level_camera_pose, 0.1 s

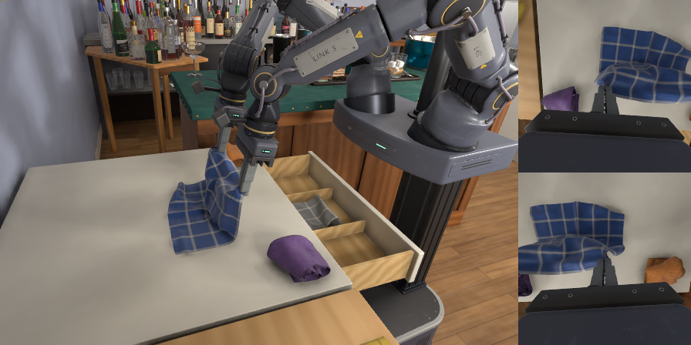R -83 378 804, -20 98 -7, -34 0 94, 2. L -15 379 616, -20 98 -8, -34 0 94, 2. Base. Camera 1301, 2 49 87, 100 -4 0
R479595451480598493466500594002 L496595404480598492466500594002 B500500500

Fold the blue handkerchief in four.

R484600453482598494466500594002 L501600406482598493466500594000
